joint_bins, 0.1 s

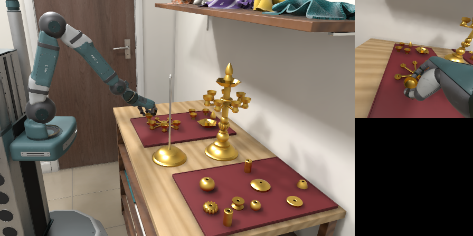R joints -25 9 136 -12 43, 486 232 66, 8 49 -87, 99 -15 1, 20, tips 15 23 124, 16 71 125, 7 45 63. Torso joints 472. Base. Camera 561 -1132 619, 5 92 -39, 100 -4 3

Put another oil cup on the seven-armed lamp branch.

128 130 128 126 128 13 128 128 128 128 128 128 128 128 128 128 128 128 128
